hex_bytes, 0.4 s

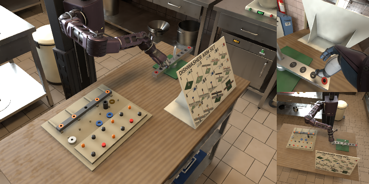R 152 802 1094, 28 92 28, 75 -3 -66, 36, tips 12 15 104, 20 63 105, 5 63 105, -8 34 56, -18 33 50. Base. Camera 913, 1 68 73, 100 -1 0

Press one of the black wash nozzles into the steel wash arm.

38C8FF6AA7ED6EC820A9880683F7FB8007E18018007CE7FA800800800800800800800800800
